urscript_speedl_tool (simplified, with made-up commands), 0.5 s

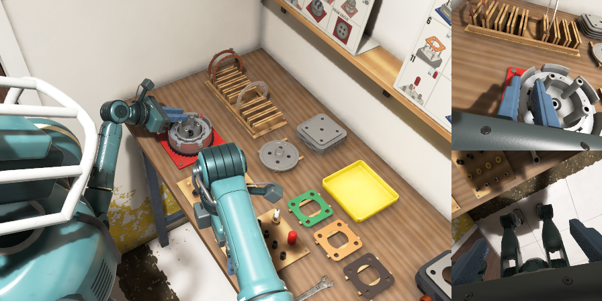R -9 759 454, 0 100 0, 32 0 -95, 110. L -134 981 997, 76 48 43, 50 -1 -87, 18. Base. Camera 1047, 0 75 66, 100 0 0

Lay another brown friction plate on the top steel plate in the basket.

right: speedl(in_tool([0.000, 0.000, 0.000, 0.00, 0.00, 0.00]), a=5)
right: rq_move(0)
left: speedl(in_tool([0.076, -0.006, -0.016, 0.04, -0.05, 0.17]), a=5)
left: rq_move(185)
set_base([0.000, 0.000, 0.000])
